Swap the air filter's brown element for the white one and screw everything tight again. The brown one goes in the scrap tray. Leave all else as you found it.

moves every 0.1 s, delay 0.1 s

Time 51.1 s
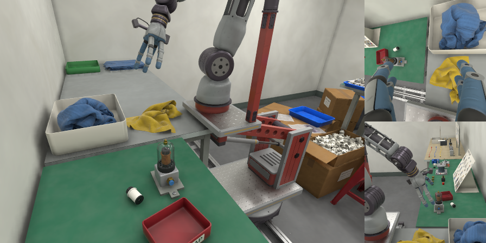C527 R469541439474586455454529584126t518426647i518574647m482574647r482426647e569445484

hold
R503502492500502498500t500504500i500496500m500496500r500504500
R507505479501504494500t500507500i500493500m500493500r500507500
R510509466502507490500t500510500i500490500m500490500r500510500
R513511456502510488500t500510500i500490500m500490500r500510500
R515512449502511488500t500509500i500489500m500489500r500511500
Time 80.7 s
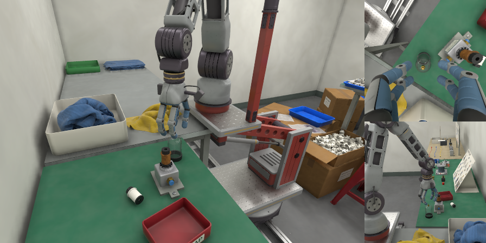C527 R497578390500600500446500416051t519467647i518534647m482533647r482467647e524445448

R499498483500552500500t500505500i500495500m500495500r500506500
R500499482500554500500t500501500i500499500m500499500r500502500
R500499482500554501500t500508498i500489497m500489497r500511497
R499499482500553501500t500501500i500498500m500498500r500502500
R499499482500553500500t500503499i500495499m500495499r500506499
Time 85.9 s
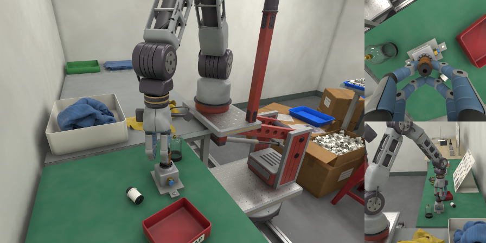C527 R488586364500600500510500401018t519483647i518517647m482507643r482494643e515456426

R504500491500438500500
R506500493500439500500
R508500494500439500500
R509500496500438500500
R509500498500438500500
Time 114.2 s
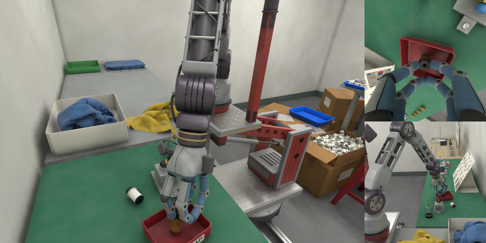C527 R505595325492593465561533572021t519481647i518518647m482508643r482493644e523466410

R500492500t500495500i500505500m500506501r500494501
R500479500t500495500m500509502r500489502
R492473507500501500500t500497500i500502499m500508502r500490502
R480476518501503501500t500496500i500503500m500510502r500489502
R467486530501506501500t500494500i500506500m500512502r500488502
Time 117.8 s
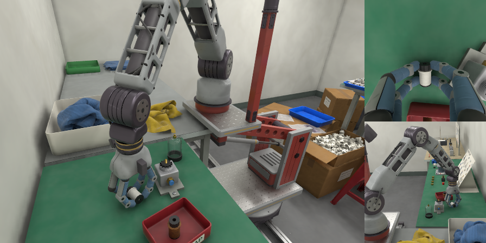C527 R472605348496600504569500573020t519482646i518518646m482519646r482481646e504475406

Rt500525487i500465480m500465480r500535480
Rt500528485i500462477m500461477r500539477
R500498500t500526486i500464478m500465479r500536479
R500489500m500465479r500536479
R501478501501500500500m500465480
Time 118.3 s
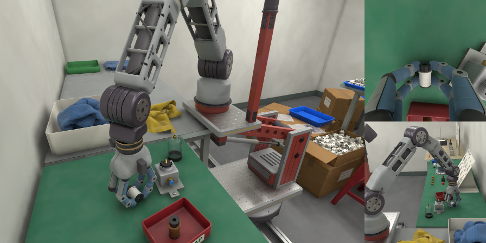C527 R472604348496600504569500573014t519485645i518515645m482515644r482484644e504475406

R504470503506499501500i500464478m500464479
R508469505513497503500
R512476506522495505500
R513482506527493509500
R514486507528493513500
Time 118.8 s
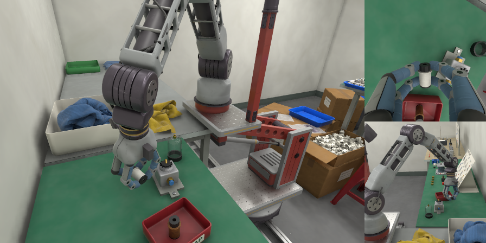C527 R476590351487594530564485575014t519485645i518515645m482515644r482484644e511474404

R515486509527493517500
R515488509525492520500
R516488509523492522500
R516488510520491524500
R515489510517490526500
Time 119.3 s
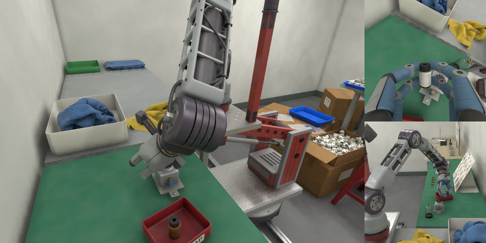C527 R483582357451563560562477575014t519485645i518515645m482515644r482484644e525483393

R515489511514489527500
R515490510512488528500
R514491510509487528500
R512494510506486528500
R511500510504487525500
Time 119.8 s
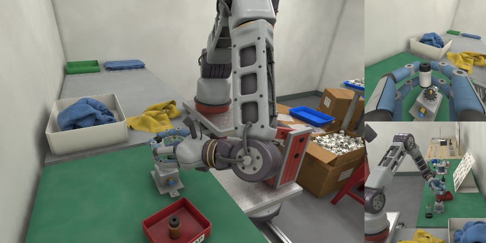C527 R489576362419522555554490584014t519485645i518515645m482515644r482484644e538488388

R510506509502489520500
R506513505501493511500
R502517502
R500513500
hold
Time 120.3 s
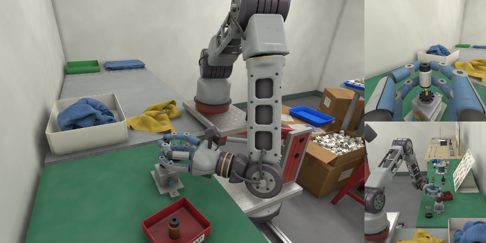C527 R492581365410500543543500590014t519485645i518515645m482515644r482484644e545498383

hold
hold
R500501501500500501500
R500503502501500504500
R500505502501500504500
R500506501501500502500
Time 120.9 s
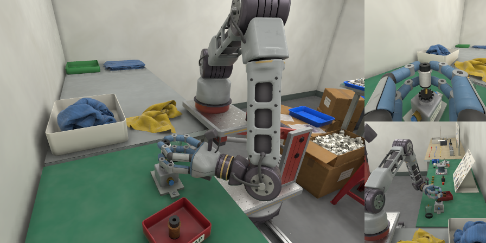C527 R492581365410497543543501590014t519485645i518515645m482515644r482484644e545500382

R500506500
R500506500
R500506500
R500506500
R500506500
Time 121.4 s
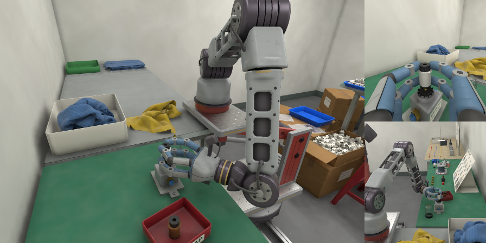C527 R492585365410496543543501590014t519485645i518515645m482515644r482484644e545503381

R500506500
R500505500
R500503500
R500500500
hold
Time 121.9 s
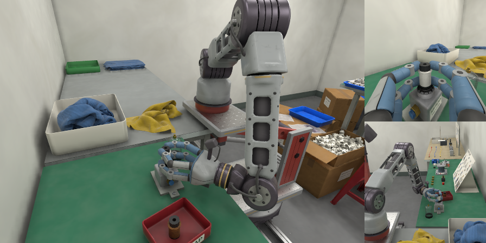C527 R492586365410495543543501590014t519485645i518515645m482515644r482484644e545504380

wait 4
Rt500517492i500474488m500476489r500525489
Rt500504498i500493498m500494498r500506498
Rt500499500i500500501m500500501r500500501
R500500500i500501500m500501500r500499500
hold
R500499500t500500499i500500499m500500499r500500499
R502496499t500497499i500503499m500502499r500498499
R505491497t500492500i500508500m500507500r500493500
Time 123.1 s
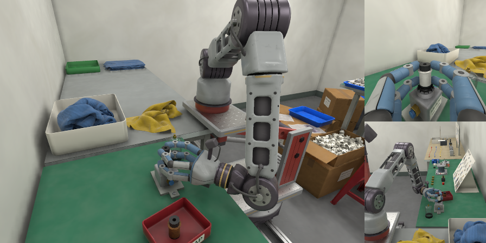C527 R492586365410496543543500590019t519482645i518517645m482518645r482482645e545504380

R510482495t500490501i500511500m500510501r500491501
R514476493500501499500t500494502i500507502r500492502
R512477494500505493500m500504501r500496501
R507482495500509485500t500500501i500500501m500500501r500500501
R502488497499511477500t500503500i500497500m500497501r500503500
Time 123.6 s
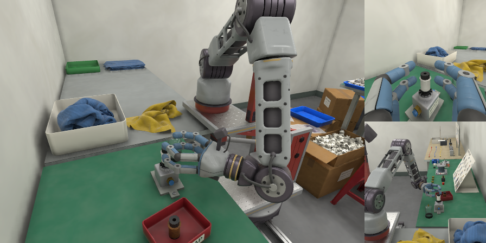C527 R498577363412502547547497588038t519473646i518527647m482527646r482473646e547494385

R499492498498513472500i500495499m500496500r500505500
R497494499496513470500t500512497i500483495m500485496r500516496
R497495499493511470500t500501500i500499500m500499500r500501500
R497496500490510471500
R497496500488509472500m500506502
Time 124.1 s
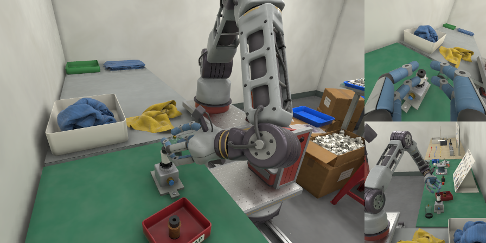C527 R498574362436546562557475578022t519480645i518518645m482519645r482482645e537480394

R496496501485507473500
R496496501482506474500
R496496502480506476500
R496497502478505478500
R496497503475504481500
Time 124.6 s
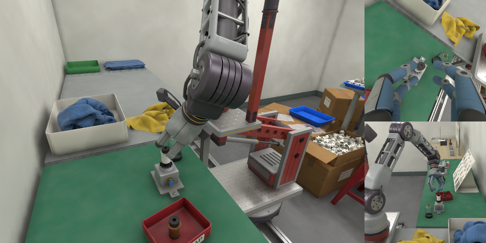C527 R497573362471581550554470579032t519476646i518524646m482524646r482476646e527467407

R496497503473504484500
R497497504471503488500
R498498503472503491500
R499498502482503495500
R499500500493501498500
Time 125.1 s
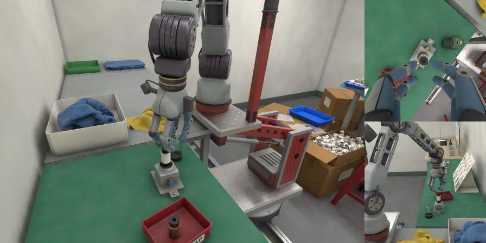C527 R496572362499600503554498584032t519476646i518524646m482524646r482476646e522451432

hold
hold
R499508500
R499516500
R500518500
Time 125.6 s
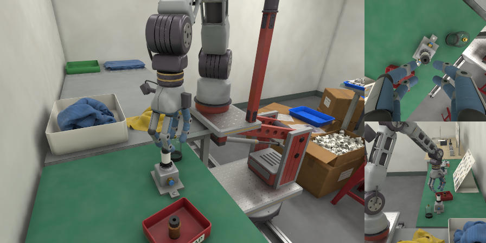C527 R496574362500600500554500584032t519476646i518524646m482524646r482476646e521452431

R501514501t500501500i500499500m500499500r500501500
R500509501t500505500i500495500m500495500r500505500
R500504500t500508500i500492500m500492500r500508500
Rt500504500i500495500m500496500r500504500
Rt500504500i500495500m500495500r500504500
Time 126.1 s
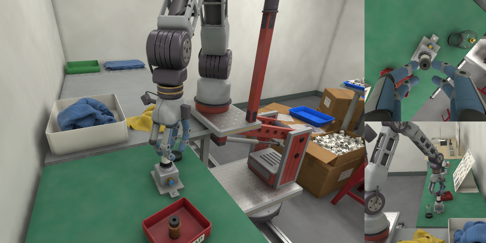C527 R496580362500600500554500584024t519480646i518520646m482520646r482480646e520454429

Rt500501500i500499500m500499500r500501500
Rt500513495i500482493m500483493r500517493
Rt500523489i500467482m500469483r500532483
Rt500528485i500460476m500464478r500536478
Rt500525487i500464479m500477486r500523486
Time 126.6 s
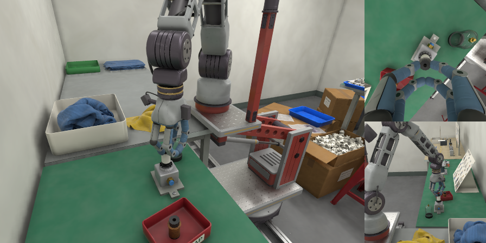C527 R496580362500600500554500584016t519484646i518516646m482505641r482495641e520454429

Rt500524488i500465481m500478488r500521488
R499499500500505500500t500522490i500468483m500481490r500519490
R497500497500525500500t500521490i500469484m500482491r500518491
R494501495500547500500t500520491i500470485m500483491r500517491
R492501495500559500500t500519491i500471486m500484491r500516491
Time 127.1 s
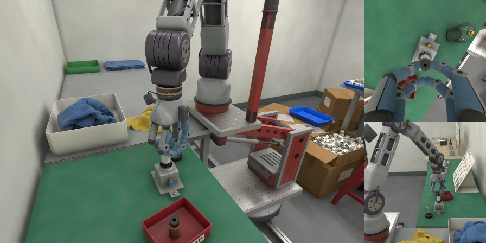C527 R495580361500600500573500569016t519485646i518516646m482505642r482495642e520454428

R491501497500562501500t500518492i500472487m500485492r500515492
R491501499500562501500i500473488m500486493r500514493
R491501501500561500500i500474488
R491501503500561500500t500517493r500513493
R492501505500561500500m500487493
